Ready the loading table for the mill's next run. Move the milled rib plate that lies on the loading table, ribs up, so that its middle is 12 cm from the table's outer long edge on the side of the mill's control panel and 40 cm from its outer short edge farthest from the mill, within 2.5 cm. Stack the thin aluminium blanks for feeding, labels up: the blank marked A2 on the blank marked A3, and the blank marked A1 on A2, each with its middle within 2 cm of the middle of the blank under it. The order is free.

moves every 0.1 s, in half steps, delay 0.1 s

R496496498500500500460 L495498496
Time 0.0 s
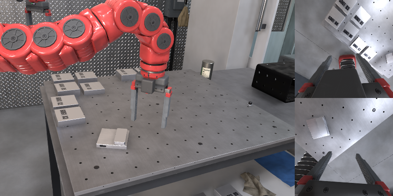C525 R505596408500600500594500465080e462533385 L392566518500600500594500465080e361494479

R496496508500496500460
R495498521499490503460
R491498543498480504460e500494563
R485498566497470507460e497488592
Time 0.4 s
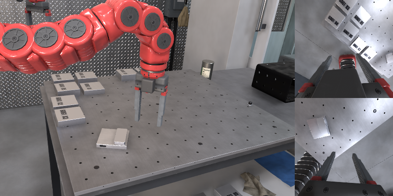C525 R504596409499600500594501467049e462533386 L392566518500600500594500465080e361493479

R468500585496458508460e487486606
R449500593495450511500e477484608
R434498591495446511500e465484601
R418502585495446511500e455486596
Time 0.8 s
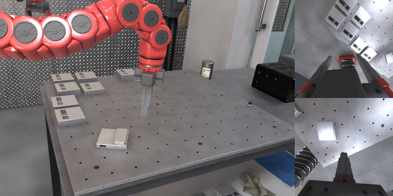C525 R501596422495600497599505487000e461532399 L392566519500600500594500465080e361493479

R416500582495446511500e449486593
R416498582495446511500e452486593
R426500572495452511500e458486587
R441500562496460508500e465484580
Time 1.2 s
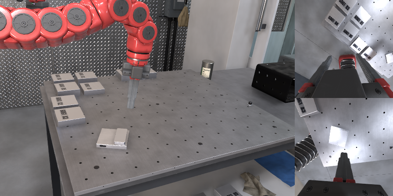C525 R489597434491599493598510515000e454529412 L392566518500600500594500465080e361493479

R460498544497472507500e476482560
hold
hold
R493498500
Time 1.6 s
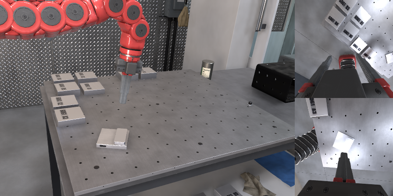C525 R483597441488599490595514529000e449527422 L392566519500600500594500465080e361493479

R494498499500498500500
hold
hold
R497502499 L495502493
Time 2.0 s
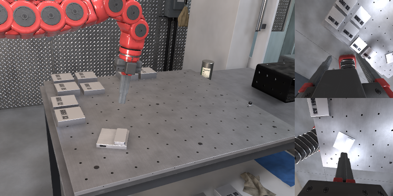C525 R483597442488599490594515530000e449527422 L392566519500600500594500465080e361493479

R497512499e502518506 L495514493e500520500
R498530497e501534504 L495530493e500536500
R498550497e501554504 L495550496e501556502
R497566499e501566504 L495566496e501568502
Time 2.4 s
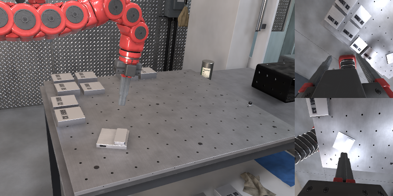C525 R483600441488599490594514530000e449528422 L392569518500600500594500465080e361495479

R497572499e502572503 L495572496e501574502
R497570499e502572503 L495572496e501574502
R498566497e502568503 L495566496e503570501
R498564497e501568504 L495566496e503568501
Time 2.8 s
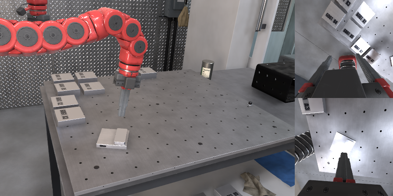C525 R483611442488599490594515530000e449538422 L392580518500600500594500465080e361505479

R498564497e501566504 L497564495e503566501
R497562499e501566504 L495562496e503566501
R497554499e501562504 L497554495e503562501
R497540499e501552504 L495540496e503550501
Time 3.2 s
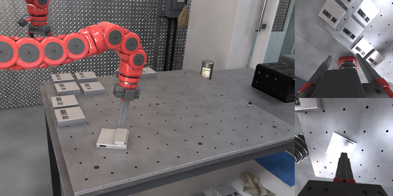C525 R483621442488599490594515530000e449548422 L392590518500600500594500465080e361515479

hold
hold
hold
hold
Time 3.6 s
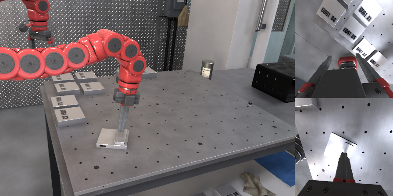C525 R483624442488599490594514530000e449554422 L392594519500600500594500465080e361521479

hold
R498506497 L497500495
R499512496500502500500e497498507
R498520494e496496512
R503526493501502497500e496498515
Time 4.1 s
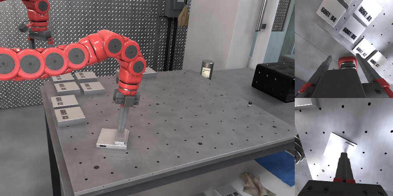C525 R483625441488599490594515530000e449555422 L392594518500600500594500465080e361521479

R515524497503500493500e496492515
R534520496508500490500e506488508
R568520500515500483500e516488499
R596522502520500476500e524498481
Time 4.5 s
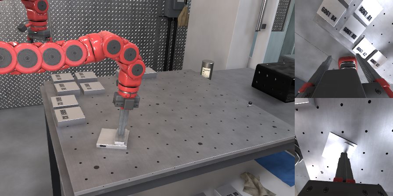C525 R484627441490599492595512530000e448553424 L391593518500600500594500465080e361521479

R618520502525502469500e524514464
R630518503528500464500
R636514501530502462500
R640514503531500464500
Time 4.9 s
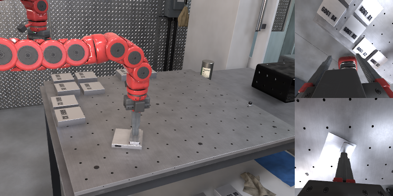C525 R498628442503600503595496530000e452552421 L391594518500600500594500465080e362521479

R642514505528500466500
R642514505524500471500
R636516504520500476500
R629516504519500478500
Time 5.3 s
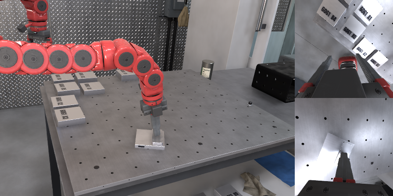C525 R518627444520597517593476528000e459553415 L391594518500600500594500465080e362521479

R608516502515500483500
R581516498511500485500
R554516497
hold
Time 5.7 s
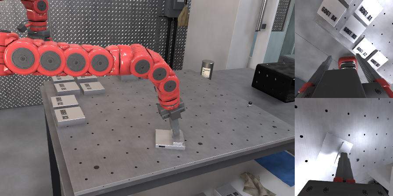C525 R534627445529592525590465525000e469553411 L391594518500600500594500465080e362521479

hold
L501498497
hold
hold
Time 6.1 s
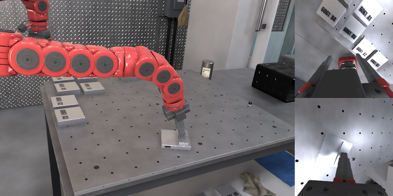C525 R538626445531591527589462525000e471553410 L391594518500600500594500465080e362521479

R501500494
R499480496 L501500497
R498444501
R494408509501500502500
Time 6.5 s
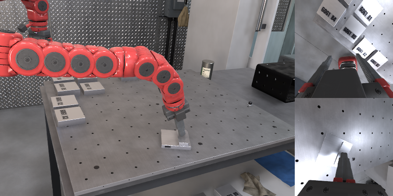C525 R538626445531591527589463525000e471553410 L392594518500600500594500465080e361521479

R474388532501498504500e490434528
R451396553498498508500e482432541 L493498493499500498460
R422426573497496514500e472446558 L495504489498496497460
R396456588497496517500e454466568 L498512482494492495460
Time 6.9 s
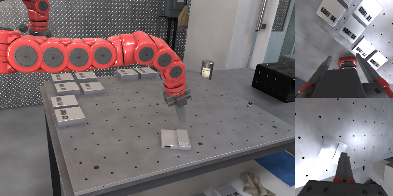C525 R536613448529592527590464525000e469546412 L392594518500600500594500465079e361521479

R375482593495494518500 L501524470489484491460
R362496592496494519500 L502532460484480487460
R353508586496494519500 L503540454480474485464
R348514582496494519500 L508542456477474484500
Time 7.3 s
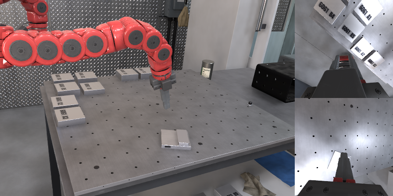C525 R521608462522594526592471528000e461543421 L392596515503600496596496471021e358526480

R346516579496494519500 L513544459477472484500e474486518
R344516577496494519500 L515546461475470485500e474472522
R343514576498494518500 L512544460477470484500e472474519
R342514574498494518500e420504553 L508546458476468483500e462518516
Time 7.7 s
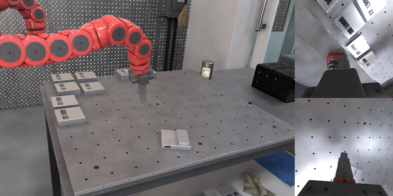C525 R499610474512596525593480531000e449545429 L395603510512598486598485484000e354531482

R341516572496494519500e420500553 L511542459478468481500e459548511
R343516571495494518500 L511542456476470483500
R344516573495494518500 L513542455476470483500
R347514573495494518500 L514542457476470483500
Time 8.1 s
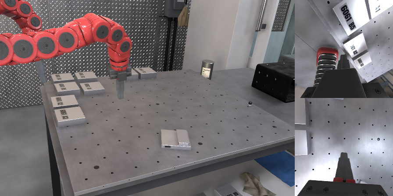C525 R476613485502597524593489534000e437546436 L397610504523594476597477503000e348533483

R351516576496494519500 L514544457478470481500
R352518577498492518500 L514544457478470481500
R362530575498494518500 L512542458479472483500e466534499
R373538570499494516500 L513536462480472485500
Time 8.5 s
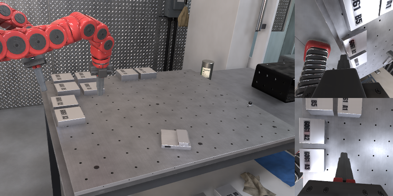C525 R454616497493597522593498537000e426546444 L399617498535589470593470520000e342541483

R401542553499496513500 L509530467484478487500
R428536540 L507522476486482490500
R459526521501498504500 L503512483
hold
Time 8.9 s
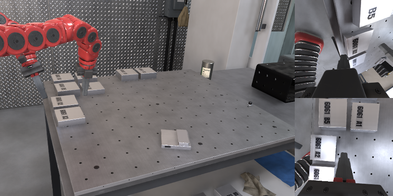C525 R437621507485597521592505539000e420546451 L401623493545583466587466535000e338544483

R494504502501500502500
hold
hold
L499498498
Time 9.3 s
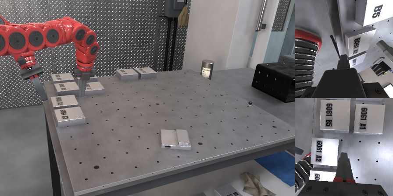C525 R435624508484597521591507540000e420547452 L401624492547581466586466538000e337546483

hold
hold
R498496497 L498496497
R497494495 L498496494
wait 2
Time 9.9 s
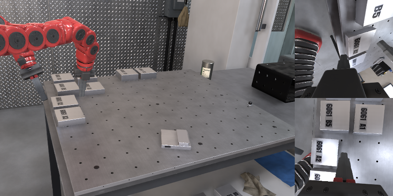C525 R434623508484596521591507540000e419547452 L401624492547581466586466538000e337546482

hold
hold
R499506496 L500504500
R497514495 L502512499
R494526495 L504524499
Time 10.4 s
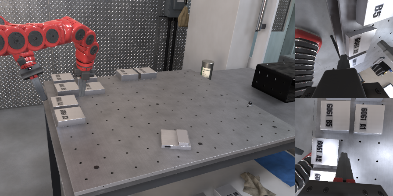C525 R434624508484596521591507540000e419547452 L401624492547581466586466538000e337546482

R490534492e497514507 L508534502
R484534491 L514534503
R479528487 L516530506
R475518485 L521518505
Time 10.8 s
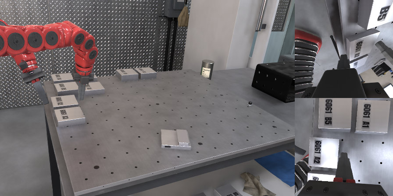C525 R433628508484596521591507540000e419549452 L402629492547581465586466538000e338550483

R478508486 L517506508
R482496491 L512496504
R485486493 L510486500
R485468493 L510468500502498499500
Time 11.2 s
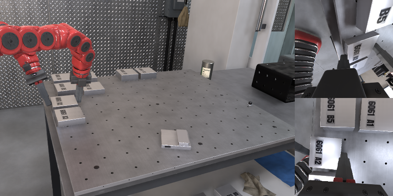C525 R431630506485596521592506539000e416550451 L404630493547581465586467537000e341554483

R487448495 L510448500
R487442495 L507440500
R485448493 L506444498
R487466495 L506458498
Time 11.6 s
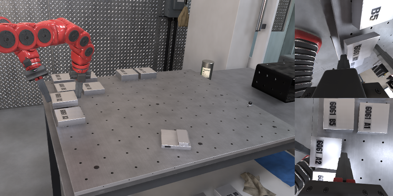C525 R431624506486597522592505539000e414547450 L404625493546582466587467538000e341549483

R488480496
hold
hold
hold
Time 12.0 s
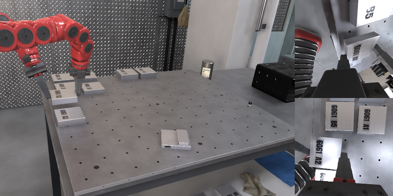C525 R431621506486597521592505539000e413545450 L404622493546582465587468538000e341545483

R494494485499498506500 L514490488502500499500
R501494470497498509500 L521490474499500503500
R515496444495498513500 L534490447497498509500
R525496420492496520500 L546488422492498517500
R535496399490496524500 L554488402490498521500
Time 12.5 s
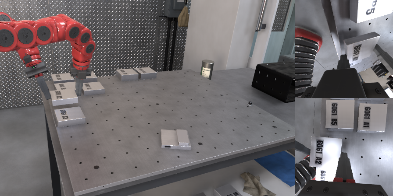C525 R432621503484596521592507539000e415545449 L406622491544583465587470538000e343544482

R540498388489496527500 L560490389488498525500
R541500390490498524500e571486461 L559490394490496524500
R533502400490498524500 L554494405491496523500
R522506422 L542500427492496517500
